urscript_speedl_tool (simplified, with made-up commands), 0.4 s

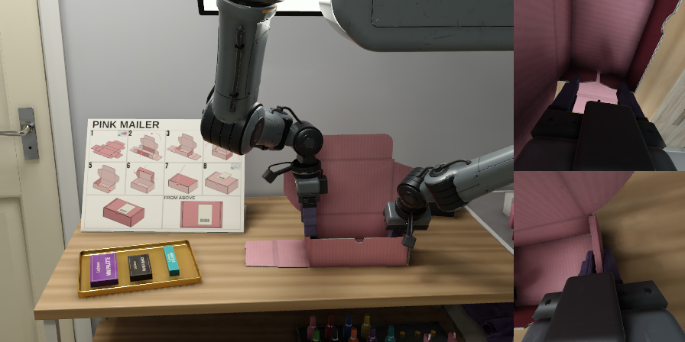R 336 619 1339, -2 82 58, 100 1 2, 19. L 121 577 1324, 7 100 1, 2 0 -100, 71. Base. Camera 655, 0 32 95, 100 0 0

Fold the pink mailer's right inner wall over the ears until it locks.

right: speedl(in_tool([0.001, -0.001, -0.001, -0.01, -0.02, 0.00]), a=5)
right: rq_move(235)
left: speedl(in_tool([0.000, 0.000, 0.000, 0.00, 0.00, 0.00]), a=5)
left: rq_move(61)
set_base([0.000, 0.000, 0.000])
